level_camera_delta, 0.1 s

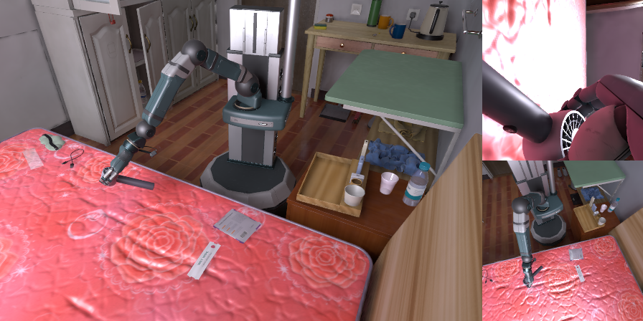R -515 791 1018, -66 75 7, -17 -6 -98, 55, tips 16 11 125, 22 81 125, 4 80 125. Base. Camera 906, 0 57 82, 100 -1 0

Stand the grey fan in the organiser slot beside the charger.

R537488462499489506485t501528495i499482497m500490498 B500500500
